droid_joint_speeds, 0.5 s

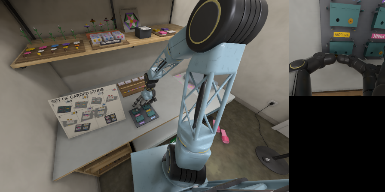R joints 20 18 25 128 -4 36 -98, 542 44 823, -2 9 -100, -27 96 9, 0, tips 0 -14 158, 30 116 164, 0 9 159, -30 116 164. Torso joints 344. Base. Camera 18 185 1496, 67 -15 -72, -22 -98 0

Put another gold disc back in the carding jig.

[-0.01, 0.01, -0.01, 0.00, -0.01, 0.00, 0.02, 1.00, 0.000, 0.000, 0.000, 0.000, 0.000, 0.000, 0.000, 0.000, 0.000, 0.000, 0.000, 0.000, 0.000, 0.000, 0.000, 0.000]
